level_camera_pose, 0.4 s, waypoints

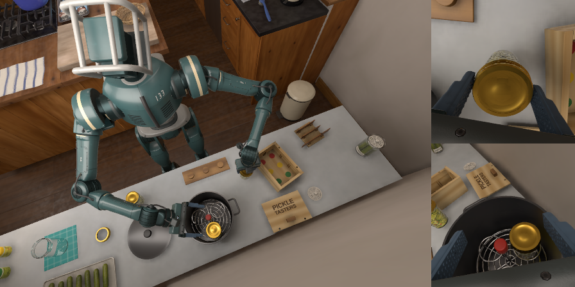R -126 887 66, 84 55 -3, -4 0 -100, 100. L 86 1004 319, 0 100 0, 98 0 20, 72. Base. Camera 1130, -6 90 42, 100 7 0
R468722267584555497496500400100 L522751330500600500598500520072 B500500500

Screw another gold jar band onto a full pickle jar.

R469721267596525510510500401100 L516713320500600501587500549060
